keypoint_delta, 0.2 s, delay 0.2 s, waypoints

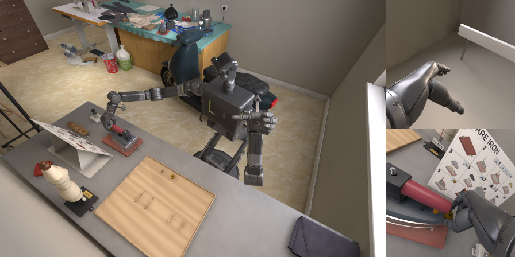R -526 982 878, 2 100 1, -59 2 -81, 10, tips 13 28 124, 17 62 125, 7 45 70, -10 42 62, -21 41 56. L 197 425 442, -80 -44 -40, -60 59 55, 96, tips 15 12 123, 21 -106 124, 4 -106 125, -13 -107 122, -28 -104 102. Base. Camera 1088, 2 74 67, 100 -3 0

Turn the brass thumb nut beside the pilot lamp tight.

R500500500505500506496500495t499496500i502506500m500500499r500500499l500500499 L501500500 B500501500
